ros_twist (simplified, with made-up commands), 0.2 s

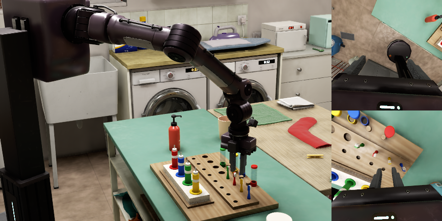R 402 -543 121, 0 0 -100, 14 -99 0, 26. L 370 298 535, 0 0 -100, 0 -100 0, 110. Base. Camera -718 -1385 809, 65 69 -32, 72 -69 -3

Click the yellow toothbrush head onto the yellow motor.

right_twist: {linear: {x: 0.057, y: -0.034, z: -0.048}, angular: {x: 0.00, y: 0.02, z: 0.29}}
right_gripper: {position: 0.025}
left_twist: {linear: {x: 0.000, y: 0.000, z: 0.000}, angular: {x: 0.00, y: 0.00, z: 0.00}}
left_gripper: {position: 0.110}
cmd_vel: {linear: {x: 0.000, y: 0.000}, angular: {z: 0.00}}
